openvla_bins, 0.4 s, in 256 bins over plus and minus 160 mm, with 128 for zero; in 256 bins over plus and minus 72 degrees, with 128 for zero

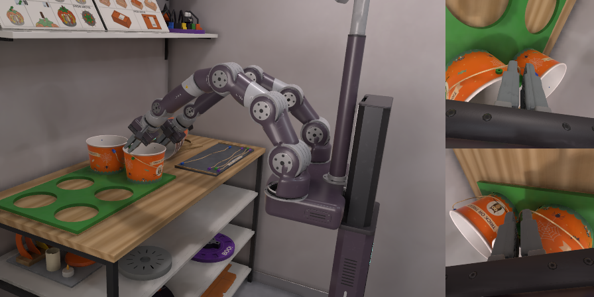R -270 -10 1722, -68 64 37, 64 76 -12, 10. L -342 -5 1507, -63 60 50, -69 -72 0, 10. Base. Camera 628, 6 -96 -29

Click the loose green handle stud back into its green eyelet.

128 128 128 128 128 128 0 127 130 129 127 127 128 0 128 128 128
